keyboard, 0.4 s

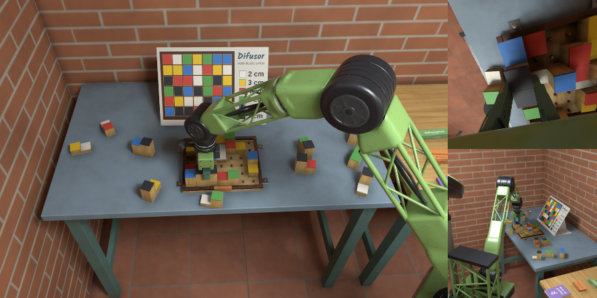R -51 1006 781, 0 100 0, -5 0 100, 35. Base. Camera 1074, 0 75 66, 100 -1 0

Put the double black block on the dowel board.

> f7 x35
